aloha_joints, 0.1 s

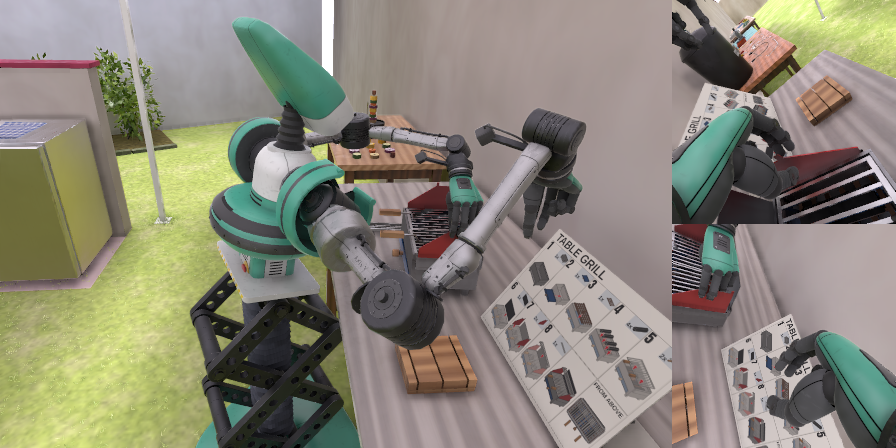R joints 144 102 -89 107 -74 100 167, 345 -458 365, 0 0 -100, 91 42 0, 32, tips 15 23 124, 24 71 126, 6 71 125, -10 41 66, -21 40 60. L joints 105 5 -91 72 135 -63 -57, 422 -187 208, -9 -13 -99, 43 89 -16, 19, tips 15 -30 124, 24 -64 126, 7 -64 125, -10 -41 65, -22 -39 59. Torso joints 226. Base. Camera -282 -909 709, 40 79 -45, 90 -44 2
[1.830, 0.081, -1.597, 1.255, 2.349, -1.107, -0.993, 0.20, 0.015, -0.030, 0.124, 0.024, -0.064, 0.126, 0.007, -0.064, 0.125, -0.010, -0.041, 0.065, -0.022, -0.039, 0.059, 2.513, 1.780, -1.552, 1.863, -1.289, 1.751, 2.920, 0.34, 0.015, 0.023, 0.124, 0.024, 0.071, 0.126, 0.006, 0.071, 0.125, -0.010, 0.041, 0.066, -0.021, 0.040, 0.060, 0.226, 0.000, 0.000, 0.000]

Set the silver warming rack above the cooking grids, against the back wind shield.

[1.846, 0.082, -1.578, 1.244, 2.353, -1.132, -0.983, 0.20, 0.015, -0.030, 0.124, 0.024, -0.064, 0.126, 0.007, -0.064, 0.125, -0.010, -0.041, 0.065, -0.021, -0.039, 0.059, 2.513, 1.780, -1.551, 1.864, -1.289, 1.752, 2.921, 0.34, 0.015, 0.023, 0.124, 0.024, 0.071, 0.126, 0.006, 0.070, 0.125, -0.010, 0.041, 0.065, -0.021, 0.040, 0.060, 0.226, 0.000, 0.000, 0.000]
